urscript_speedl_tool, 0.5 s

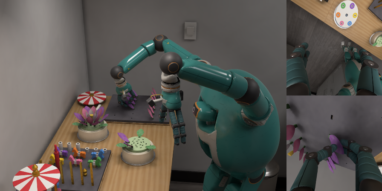R -99 1083 2081, 25 93 29, -95 28 -9, 6, tips 0 -1 141, 12 23 147, -12 22 146. L 79 708 1163, 1 100 -1, -36 1 93, 126, tips 0 75 145, 12 -74 147, -12 -74 147. Base. Camera 1148, -1 45 89, 100 2 0

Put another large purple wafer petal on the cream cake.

speedl(in_tool([0.000, 0.000, 0.000, 0.00, 0.00, 0.00]), a=5) # right
rq_move(255) # right
set_thumb([0.000, 0.013, -0.007]) # right
set_index([0.000, -0.004, 0.002]) # right
set_middle([0.000, -0.004, 0.002]) # right
speedl(in_tool([0.000, 0.000, 0.000, 0.00, 0.00, 0.00]), a=5) # left
rq_move(0) # left
set_thumb([0.000, 0.000, 0.000]) # left
set_index([0.000, 0.000, 0.000]) # left
set_middle([0.000, 0.000, 0.000]) # left
set_base([0.000, 0.000, 0.000])
